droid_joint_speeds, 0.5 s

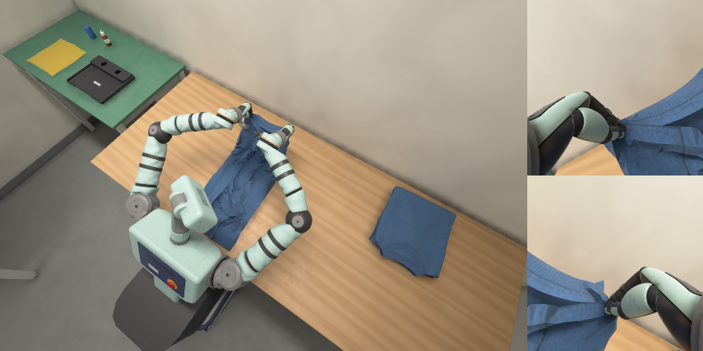R joints 135 54 -76 82 89 -94 103, 744 -96 203, 35 8 -93, 92 -23 33, 0, tips 11 34 105, 15 40 105, 4 44 107. L joints 135 54 -75 82 89 -94 103, 744 94 202, 35 -8 -93, -92 -22 -32, 0, tips 10 -36 104, 16 -39 104, 3 -45 107. Torso joints 39. Base. Camera 189 -335 1048, 36 23 -90, 55 -83 1

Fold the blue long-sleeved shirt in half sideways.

[0.15, 0.18, 0.01, 0.38, 0.10, -0.19, 0.10, 1.00, 0.000, 0.006, -0.002, -0.001, -0.005, -0.001, -0.001, -0.003, 0.000, 0.13, 0.16, 0.05, 0.38, 0.09, -0.22, 0.12, 1.00, 0.005, -0.031, -0.029, -0.004, 0.019, -0.016, 0.000, 0.012, -0.009, 0.004, 0.000, 0.000, 0.000]
